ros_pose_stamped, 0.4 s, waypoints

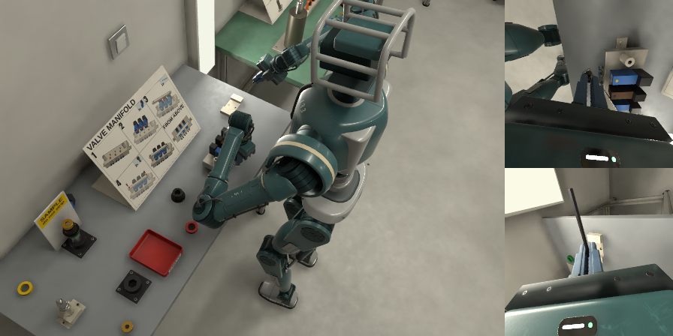R 411 -287 121, 57 4 -82, -82 -5 -58, 5. L 303 66 96, 0 0 -100, 95 -30 0, 8. Base. Camera -80 877 1419, 20 -51 -84, -88 -46 7
right_pose: {position: {x: 0.4114, y: -0.2871, z: 0.1212}, orientation: {x: -0.695, y: 0.653, z: -0.203, w: 0.223}}
right_gripper: {position: 0.0045}
left_pose: {position: {x: 0.3029, y: 0.0657, z: 0.0962}, orientation: {x: -0.807, y: -0.591, z: 0.001, w: 0.000}}
left_gripper: {position: 0.0078}
base: {forward: 0.0000, left: 0.0000, turn_left: 0.000}

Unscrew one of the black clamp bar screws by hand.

right_pose: {position: {x: 0.4113, y: -0.2871, z: 0.1212}, orientation: {x: -0.695, y: 0.652, z: -0.204, w: 0.223}}
right_gripper: {position: 0.0000}
left_pose: {position: {x: 0.2638, y: 0.0377, z: 0.0957}, orientation: {x: -0.807, y: -0.591, z: 0.003, w: 0.001}}
left_gripper: {position: 0.0000}
base: {forward: 0.0001, left: 0.0001, turn_left: 0.000}
